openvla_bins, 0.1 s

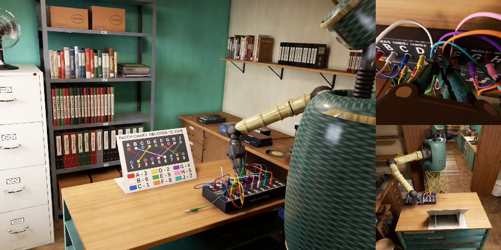R 276 253 1637, 11 95 -30, 96 -2 29, 13. Camera 1575, 5 -96 -26

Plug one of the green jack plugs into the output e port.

128 128 128 140 128 131 0
